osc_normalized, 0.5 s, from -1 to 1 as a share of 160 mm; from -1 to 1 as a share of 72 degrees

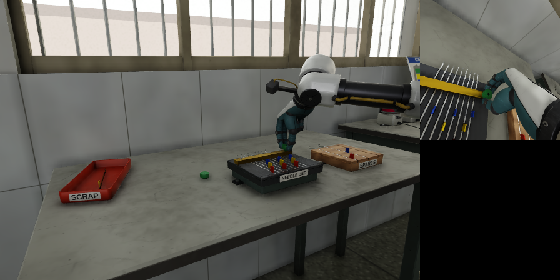R 405 -438 73, 1 1 -100, 63 -78 0, 18, tips 17 30 124, 24 64 125, 7 63 125, -10 42 56, -22 42 51. Base. Camera 238 292 267, 49 -84 -23, -87 -49 -4

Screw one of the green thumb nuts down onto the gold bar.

[0.005, 0.005, 0.000, -0.002, 0.000, -0.701, 0.94, -0.009, -0.037, 0.019, -0.003, 0.015, 0.006, -0.002, 0.012, 0.004, 0.000, 0.000, 0.000, 0.000, 0.000, 0.000, 0.000, 0.000, 0.000]
